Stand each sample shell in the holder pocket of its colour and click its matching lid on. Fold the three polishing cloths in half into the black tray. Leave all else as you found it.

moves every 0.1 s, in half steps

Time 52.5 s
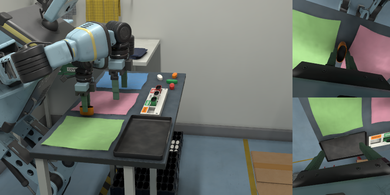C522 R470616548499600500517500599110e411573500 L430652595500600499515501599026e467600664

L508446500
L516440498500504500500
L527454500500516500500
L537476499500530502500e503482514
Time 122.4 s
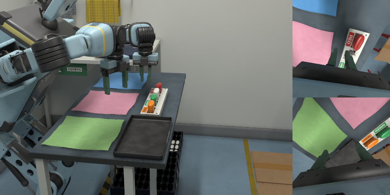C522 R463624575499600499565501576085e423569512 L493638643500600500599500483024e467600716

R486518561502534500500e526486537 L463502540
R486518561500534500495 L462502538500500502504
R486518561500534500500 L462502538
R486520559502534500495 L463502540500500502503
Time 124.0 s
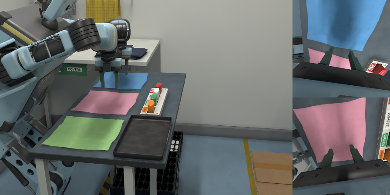C522 R452640627500600500599500486052e442563553 L461640677499600501599501483049e446601750

R497504513500508500500 L492500508
R499502504500502500497 L497500503
R500500500500500500497
hold
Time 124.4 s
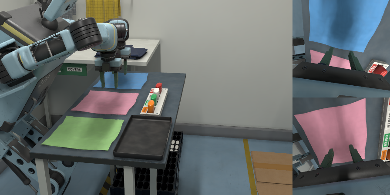C522 R451640628500600500599500483049e442564555 L460640678499600501599501483049e445601752

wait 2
B500501500
B500505500
B499510500
B499516499
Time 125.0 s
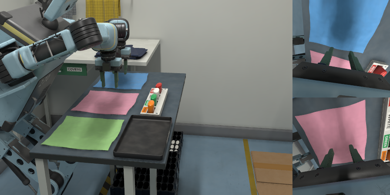C522 R452640629500600500599500483049e442564557 L460640679499600502599501483049e445601753

B498521499
B498525499
B498528500
B498532499
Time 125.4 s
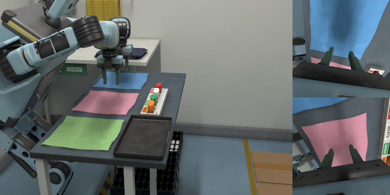C522 R453640640500600500598500483049e443564567 L461640690499600501599501483049e446601763

B497535499
B497536499
B497537499
B497537499
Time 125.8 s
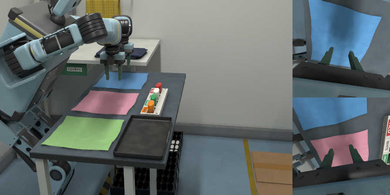C522 R454640655500600500598500482049e444564582 L463640705499600501598501483049e448601779

B497536499
B497534499
B498532499
B498530499
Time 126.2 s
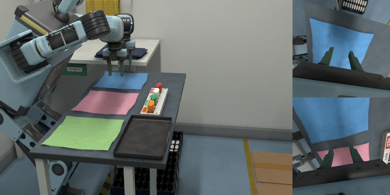C522 R456640670500600500598500482049e446564597 L465640719499600501598501482049e450601793

B498526499
B498521499
B499516500
B499511500
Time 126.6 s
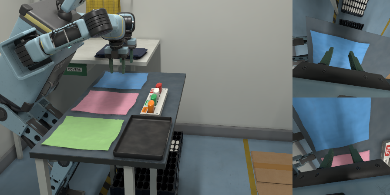C522 R457640679500600500598500482049e447564606 L466640729499600501598501482049e451601802

B499506500
hold
hold
hold
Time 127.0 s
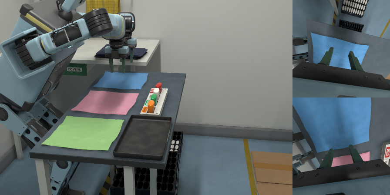C522 R457640681500600500598500482049e447564608 L466640730499600501598501482049e451601804

hold
hold
hold
hold
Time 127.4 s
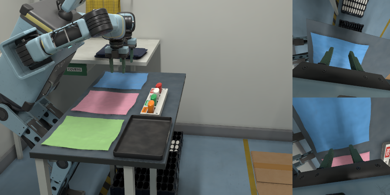C522 R457640681500600500598500482049e447564608 L466640730499600501598501482049e451601804

R500510500 L498512500
R498524500 L498524500
R496538499500498500500 L496538499
R498548499 L496546499498498499500
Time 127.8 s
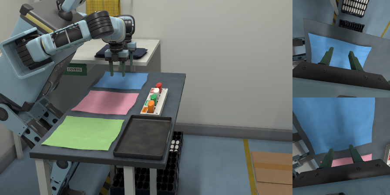C522 R456645681500600500598500482049e448566608 L465645730499600501598501482049e451603804

R498552499 L496552499
R496552499500498500500 L496552499
R496542499 L496542499
R498530499 L496530499500500498500
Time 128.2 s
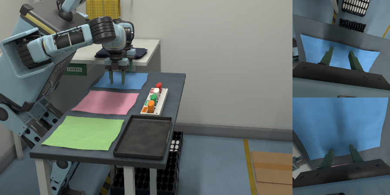C522 R456656680500600500599500483049e450571610 L465656730500600501599501483049e449607805

R500514500 L498514499
hold
R500500500 L500500500
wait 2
R500502500 L500502500
R500506500 L500504500
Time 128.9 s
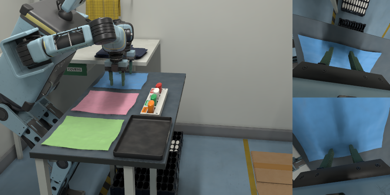C522 R455657680500600500599500484049e450572610 L464657730500600500599500483049e448608806

R500508500 L500506500
R500506500 L500506500
R500506500 L500506500
R500506500 L500506500
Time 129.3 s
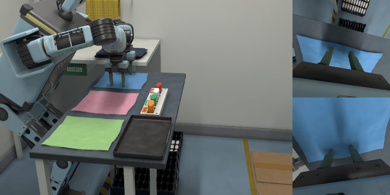C522 R455659680500600500599500484049e450573610 L464658730500600500599500483049e448608806

R500506500
R500506500 L500506500
hold
R502506500500500500495 L500506500500498500495
hold
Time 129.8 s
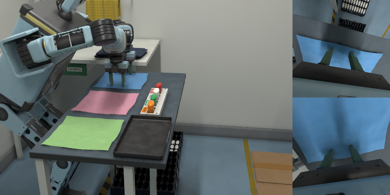C522 R455659680500600500599500484049e451574610 L464659730501600501599500483048e448609806

R502506500
hold
R502506500502500500494 L500506500499500502495
hold
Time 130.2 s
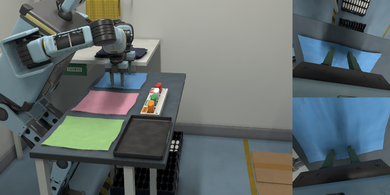C522 R455659680500600500599500484039e451574610 L464659730500600500599500484040e448609806

R502506500500500500495 L500504500500500500494
hold
R500506500500500500494 L500506500500500500495
hold
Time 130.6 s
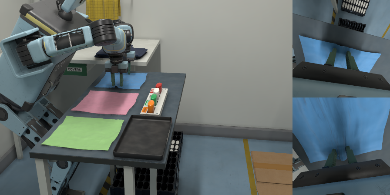C522 R455659680500600500599500483030e451574610 L464659730501600500599499484030e448609806

R500504498500500500494 L500506500500500502494
hold
R502506500500500500495 L500506502500500500494
hold
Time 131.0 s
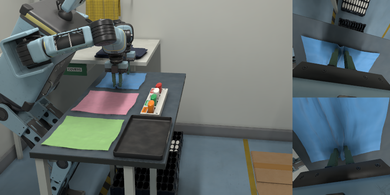C522 R455659680500600500599500483019e451574610 L464659730501600500599499484019e448609805

R502506500500500500495 L500504500500500500495
L500506500
R502506500500500500495 L500506500500500502495
hold
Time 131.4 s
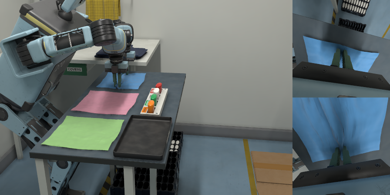C522 R455659680500600500599500483011e451574610 L464659730500600501599500484010e448609805

R502506500500500500496 L500506502498500500497
hold
R500506500500500500495 L502506501500500500500
hold
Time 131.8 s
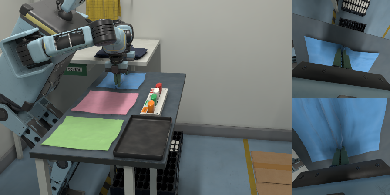C522 R456659680500600500599500483002e451574610 L464659730500600500599500484004e448609806

hold
hold
hold
L504504501
hold
L502506501
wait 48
L502504501
R500502498 L502502501
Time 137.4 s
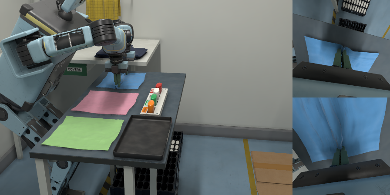C522 R456659680500600500599500483002e451574610 L464658730500600500599500484004e448609806

R500500498 L502498501500500500495
R500496500 L502496500
R498488500 L502490500
R498482500 L500484500
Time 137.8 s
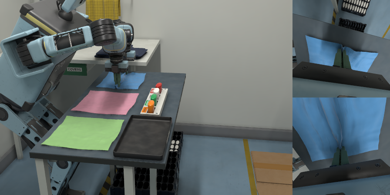C522 R456658680500600500599500483002e450573609 L464657730500600500599500484002e448608806

R500474500 L500478500
R500472500 L500474500
R500482500 L500482500
R500494500
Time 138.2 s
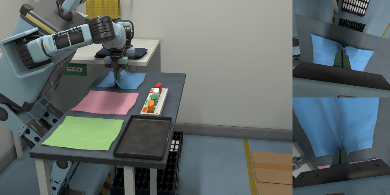C522 R455653680500600500599500483002e449571609 L464653730500600500599500484002e449607806

hold
hold
R502490500 L502490500
R504478499 L504478499
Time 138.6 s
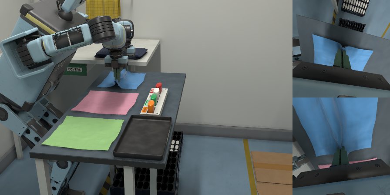C522 R456652680500600500599500483002e449571608 L465651730500600500599500484002e449606805

R506464499 L506464499
R506452499 L508454498
R508444498 L510446500
R508440498 L510440500
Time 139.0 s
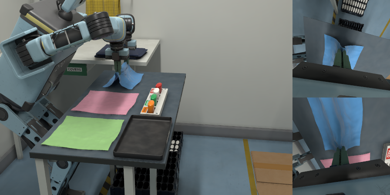C522 R457641680500600501599500483002e448566607 L466641729500600500599500484002e451603804

R508438498e486470495 L510438498
R510436498e484466496 L510438498
R511436495 L509438496e512464491
R510440491 L510440491e513454486
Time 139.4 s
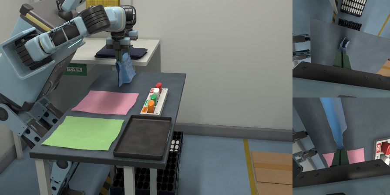C522 R459627679500600501599500483002e444560605 L468627729500600500599500483002e453597802

R506450476 L509452477e521458476
R504462460 L506464459e529458466
R502480444 L503480446e534464454
R500494436 L501494438
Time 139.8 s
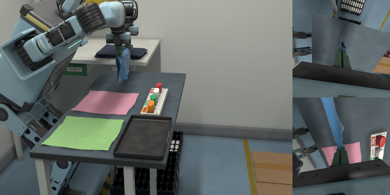C522 R460621670500600501599500483002e441557598 L469620719500600500599500483002e459588795

R500500434 L500500436e538484445
R500502434498500500500 L500502436e530474447
R500500436 L500500436e528472446
R499500436 L499500436500502500500
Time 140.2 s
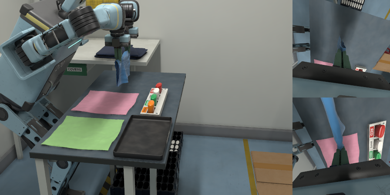C522 R460621658500600500599500483002e437558585 L469621707500600500599500483002e466583783

R499500436 L499500436
R500500434 L500500436
R500500434498502499500 L500502436
R500500434e465506451 L500502436
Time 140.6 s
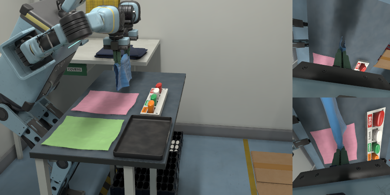C522 R460621642500600500598500483002e431561573 L469621692500600500599501483002e472582769

R499500436e467516451 L499500436
R499500436e470532448 L499500436
R500500434 L500500436
R500500434 L500500436500502498500
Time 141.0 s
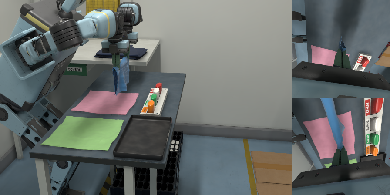C522 R460621630500600500598500483002e424566563 L469621679500600501599501483002e475581755

R499500436 L501500438e503488439
R498500435 L501500438
R500498434 L500498436
R500500436 L499500436
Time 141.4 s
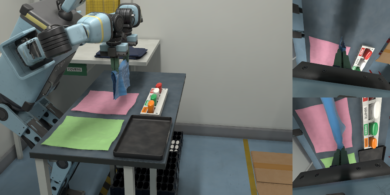C522 R460621615500600500598500483002e415570554 L469621664500600500598500482002e476579742

R500500440 L500500442
R499500447 L500500451
R500500459500502500500 L500500461
R501500471 L501500473500502500500
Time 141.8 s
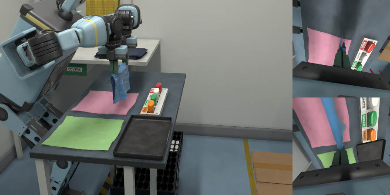C522 R459621605500600500598500482002e408573549 L469621654500600500598500482002e475579731

R500500484 L501500487
L501500498
hold
hold
hold
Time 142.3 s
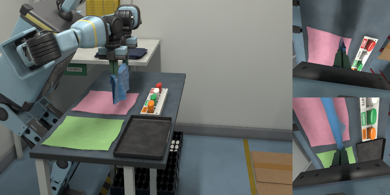C522 R459621603500600500598500482002e407574548 L469621653500600500598500481002e474579729

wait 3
B500498500
B500495500
B500491500
B500487500
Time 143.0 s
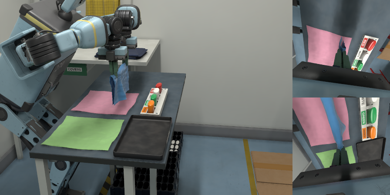C522 R459621602500600500598500482002e407574546 L468621651500600500598500481002e474579727

B500483500
B499480500
B499476500
B500473500
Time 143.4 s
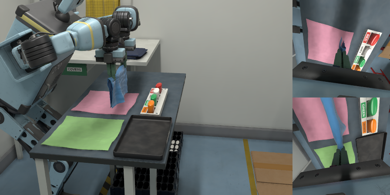C522 R457621594500600500598500482002e405574538 L467621643500600500598500481002e472579719

B500470501
B500467501
B499465500
B499464500
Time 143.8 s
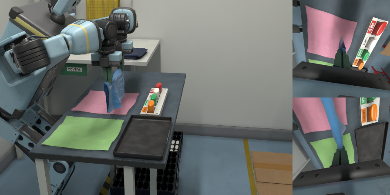C522 R455621580500600500598500482002e402574524 L464621629500600500598500482002e470579706

B499463500
B499462500
B500461500
B500461501
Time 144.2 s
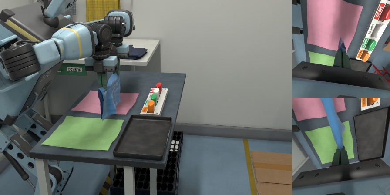C522 R451621564500600500598500482002e399574508 L461621613500600500598500482002e466579690

B499461501
B499463500
B499464500
B500466500
